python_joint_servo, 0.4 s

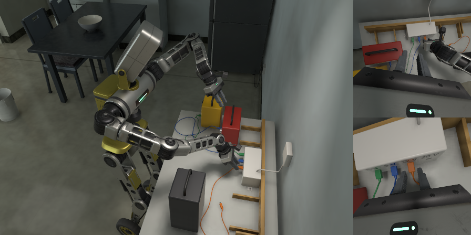R joints 71 -7 -100 49 -131 52 62, 596 83 63, 54 13 -83, 22 -98 0, 28. L joints 126 63 -111 127 -100 69 58, 450 219 340, 57 -8 -82, -15 -99 0, 26. Torso joints 452. Base. Camera 766 -923 1274, -34 67 -66, 90 43 -3
right.servo_j([1.239, -0.117, -1.741, 0.862, -2.286, 0.902, 1.076])
right.gripper.move(0.028)
left.servo_j([2.193, 1.102, -1.943, 2.222, -1.748, 1.208, 1.017])
left.gripper.move(0.026)
torso.move(0.452)
base.move(0.000, 0.000, 0.000)

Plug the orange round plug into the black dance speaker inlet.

right.servo_j([1.329, 0.022, -1.717, 1.157, -2.298, 1.029, 1.171])
left.servo_j([2.194, 1.101, -1.943, 2.222, -1.748, 1.209, 1.018])
